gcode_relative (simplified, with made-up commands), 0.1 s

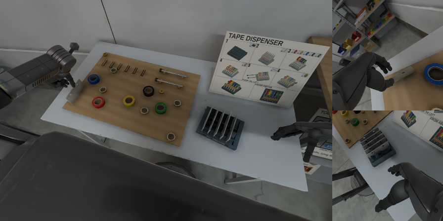R 332 -356 140, -71 27 -66, 68 53 -51, 96, tips 15 -12 123, 21 106 124, 4 106 125, -13 107 122, -28 104 102. L 341 626 97, 0 -1 -100, 12 -99 1, 21, tips 15 -29 125, 24 -65 125, 6 -64 125, -10 -40 66, -22 -39 60. Base. Head 19 61. Camera 57 22 674, 45 16 -88, 32 -95 0

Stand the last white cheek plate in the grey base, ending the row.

T2 G91 G1 X0.0 Y0.0 Z0.0 A0.0 B0.0 C0.0 S20.4
